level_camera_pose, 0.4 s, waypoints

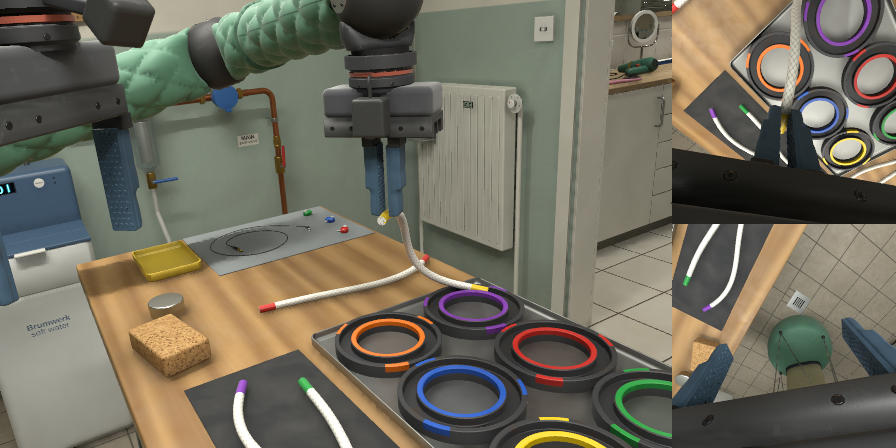R -181 117 344, 0 100 0, -26 0 -96, 110. L 40 178 578, -1 100 0, 92 1 -39, 8. Camera 363, -3 32 95, 100 8 0
R455529336500600500474500404110 L510545394499600500592501461008

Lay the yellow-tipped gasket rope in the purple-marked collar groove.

R455529336500600500474500403110 L520548389500600500600500509006
